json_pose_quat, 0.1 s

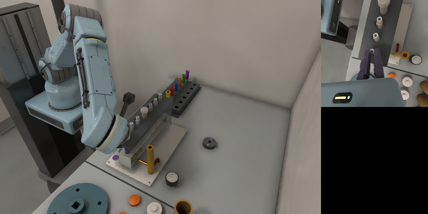R 537 -168 996, -27 66 -71, 93 37 -1, 9. Camera 856 -538 1464, -38 69 -62, 88 48 0
{"arm": {"position": [0.537, -0.168, 0.996], "rotation": [0.320, -0.519, -0.764, -0.212], "gripper": 0.009}}

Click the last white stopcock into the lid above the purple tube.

{"arm": {"position": [0.538, -0.169, 0.995], "rotation": [0.319, -0.519, -0.764, -0.211], "gripper": 0.000}}
